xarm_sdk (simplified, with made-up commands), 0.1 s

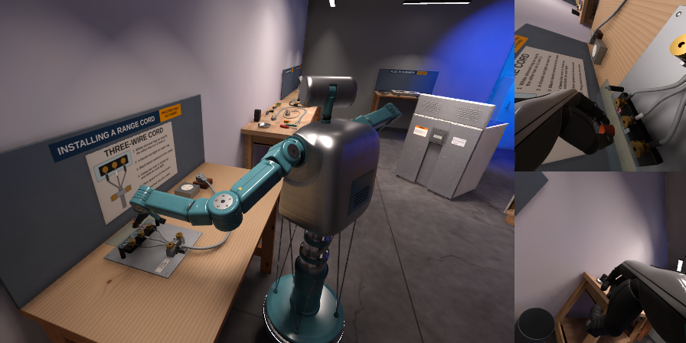R 376 -498 131, 64 2 -76, 76 -16 64, 18, tips 17 23 106, 17 70 108, 6 44 75. L 390 683 107, 33 42 -84, -78 63 1, 13, tips 15 -28 124, 23 -57 126, 5 -57 125. Base. Camera -474 868 723, 65 -61 -45, -67 -74 4
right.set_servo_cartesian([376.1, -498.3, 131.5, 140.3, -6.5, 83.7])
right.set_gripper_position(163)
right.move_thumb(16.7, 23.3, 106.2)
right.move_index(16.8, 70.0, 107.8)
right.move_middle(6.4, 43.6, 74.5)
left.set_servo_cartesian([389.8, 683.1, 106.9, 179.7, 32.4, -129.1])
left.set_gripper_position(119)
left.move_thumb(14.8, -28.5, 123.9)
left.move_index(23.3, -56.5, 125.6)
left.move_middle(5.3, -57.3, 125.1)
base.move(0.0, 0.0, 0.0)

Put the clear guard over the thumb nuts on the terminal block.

right.set_servo_cartesian([376.2, -498.5, 131.9, 140.2, -6.5, 83.7])
right.set_gripper_position(164)
right.move_thumb(16.7, 23.5, 106.1)
right.move_index(16.7, 69.9, 107.8)
right.move_middle(6.4, 43.7, 74.6)
left.set_servo_cartesian([396.7, 674.4, 100.7, 180.0, 31.8, -130.4])
left.set_gripper_position(0)
left.move_thumb(17.3, -49.7, 117.0)
left.move_index(21.1, -44.7, 120.7)
left.move_middle(5.5, -47.8, 120.6)
